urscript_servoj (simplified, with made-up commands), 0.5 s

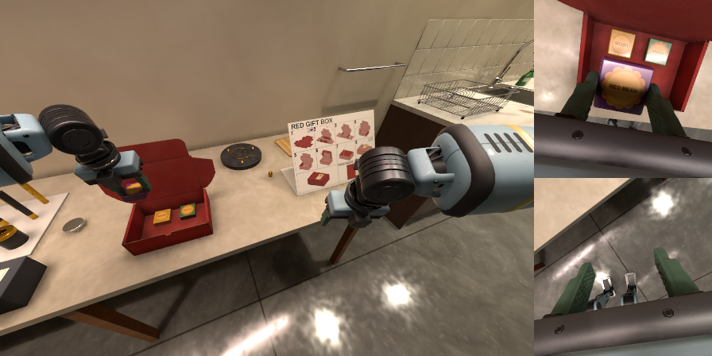R joints 132 46 -114 126 82 -71 81, 442 -189 177, 24 0 -97, 0 -100 0, 70. L joints 137 61 -117 105 88 -75 59, 522 370 214, 23 7 -97, 29 -96 0, 55. Torso joints 448. Base. Head 0 42. Camera 173 0 569, 74 0 -67, 0 -100 0
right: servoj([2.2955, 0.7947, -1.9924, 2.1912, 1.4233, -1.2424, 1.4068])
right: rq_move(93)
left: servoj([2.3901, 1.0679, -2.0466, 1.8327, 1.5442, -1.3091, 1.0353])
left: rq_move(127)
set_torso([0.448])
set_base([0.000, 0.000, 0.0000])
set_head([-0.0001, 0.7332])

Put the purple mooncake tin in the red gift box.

right: servoj([2.3014, 0.7957, -1.9893, 2.1930, 1.4271, -1.2459, 1.4064])
left: servoj([2.2009, 1.0651, -2.1644, 1.8685, 1.3465, -1.0647, 1.1695])
left: rq_move(146)
set_torso([0.447])
set_base([0.000, 0.000, -0.0001])
